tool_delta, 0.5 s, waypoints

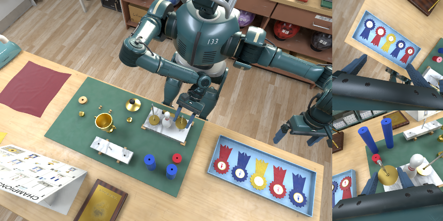R 74 837 358, -38 69 -61, -85 0 52, 53. L 456 689 223, -2 98 -21, -100 -1 7, 110. Base. Camera 984, 1 90 45, 100 -1 0

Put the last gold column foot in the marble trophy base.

R439500559500500500490 L500500500 B500500500
